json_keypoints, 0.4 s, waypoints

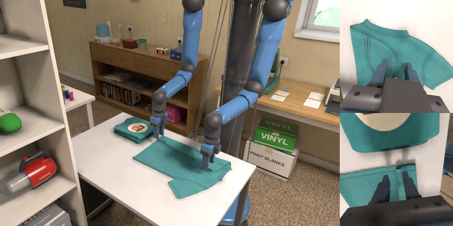R 406 -178 53, 0 0 -100, -100 -6 0, 33. L 456 160 59, 0 0 -100, 100 6 0, 45. Base. Camera 1320 591 823, -70 -54 -47, -61 79 2
{"right": {"points": [405.4, -177.8, 172.6, 432.2, -176.2, 52.6, 379.2, -179.3, 52.5]}, "left": {"points": [455.9, 160.3, 179.2, 487.9, 161.5, 59.1, 423.3, 157.9, 59.3]}, "base": [0.0, 0.0, 0.000]}

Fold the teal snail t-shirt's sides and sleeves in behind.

{"right": {"points": [405.5, -177.8, 144.6, 430.6, -176.3, 24.6, 380.7, -179.2, 24.5]}, "left": {"points": [455.0, 156.3, 147.2, 485.0, 158.9, 27.2, 425.5, 154.9, 27.1]}, "base": [0.1, -0.1, 0.000]}
